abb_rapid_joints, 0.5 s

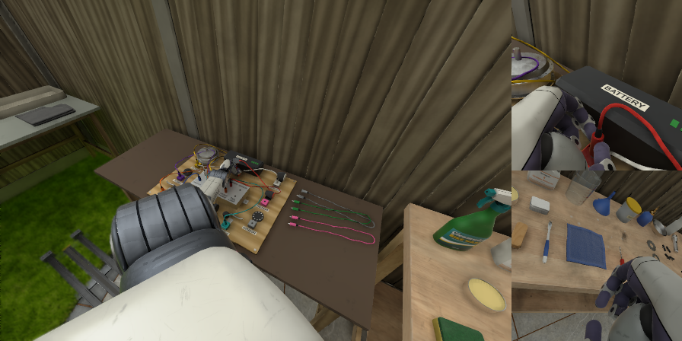R joints -46 70 68 124 79 -79 16, 391 -473 1201, 0 0 -100, 100 0 0, 6, tips 18 32 106, 18 62 108, 7 44 74, -10 40 66, -22 39 59. L joints -3 33 35 53 24 -13 57, 412 769 840, 68 9 -73, -3 -99 -15, 0, tips 23 -37 106, 19 -58 107, 7 -45 63, -10 -43 56, -22 -42 51. Torso joints 841. Base. Head 58 43. Camera 91 67 1558, 38 62 -69, 85 -52 0
T_ROB_R: MoveAbsJ [-45.7,69.7,67.6,124.3,78.9,-78.9,15.5], vmax, fine, tool0;
T_ROB_R: g_MoveTo 6.5;
T_ROB_R: Set_thumb [18.1,31.5,106.2];
T_ROB_R: Set_index [18.2,62.4,107.9];
T_ROB_R: Set_middle [6.6,43.5,73.9];
T_ROB_R: Set_ring [-9.8,40.3,66.0];
T_ROB_R: Set_little [-21.5,39.5,59.4];
T_ROB_L: MoveAbsJ [-2.9,33.3,34.9,52.7,23.9,-12.8,57.3], vmax, fine, tool0;
T_ROB_L: g_MoveTo 0.0;
T_ROB_L: Set_thumb [23.2,-36.9,105.5];
T_ROB_L: Set_index [18.6,-58.3,106.9];
T_ROB_L: Set_middle [6.7,-45.4,62.5];
T_ROB_L: Set_ring [-10.4,-42.6,56.2];
T_ROB_L: Set_little [-21.9,-41.5,51.3];
Set_torso [841.3];
Set_base [0.0,0.0,0.0];
Set_head [58.4,43.5];

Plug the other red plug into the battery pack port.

T_ROB_R: MoveAbsJ [-45.7,70.1,67.6,124.5,78.8,-79.1,16.2], vmax, fine, tool0;
T_ROB_R: g_MoveTo 6.7;
T_ROB_R: Set_thumb [18.0,31.3,106.3];
T_ROB_R: Set_index [18.2,62.0,107.4];
T_ROB_R: Set_middle [6.6,43.9,73.6];
T_ROB_R: Set_ring [-9.8,40.2,65.6];
T_ROB_R: Set_little [-21.5,39.5,59.2];
T_ROB_L: MoveAbsJ [-6.6,41.9,18.6,47.2,39.7,-5.0,58.2], vmax, fine, tool0;
T_ROB_L: Set_thumb [22.5,-62.3,85.2];
T_ROB_L: Set_index [24.6,-32.4,86.8];
T_ROB_L: Set_middle [6.7,-44.5,63.1];
T_ROB_L: Set_ring [-10.6,-42.8,55.8];
T_ROB_L: Set_little [-21.2,-40.6,52.1];
Set_base [-0.1,0.1,0.0];
Set_head [58.3,43.5];
